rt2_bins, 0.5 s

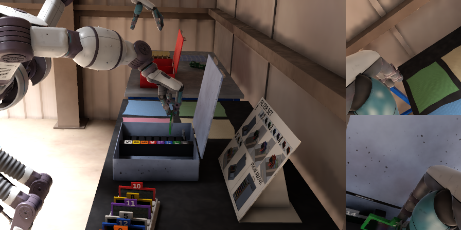R 803 -331 1045, 6 0 -100, 96 -27 6, 0, tips 22 48 153, 25 68 155, 9 56 78. L 686 306 1282, 0 0 -100, -100 0 0, 119, tips 21 13 152, 30 -130 154, 6 -130 154. Base. Camera 745 -1747 1535, 4 94 -34, 100 -3 3

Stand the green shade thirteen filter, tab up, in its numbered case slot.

0 143 176 121 127 127 150 255 128 128 128 128 128 128 128 128 128 128 128 128 128 128 128 0 128 128 128 128 128 128 128 128 128 128 128 128
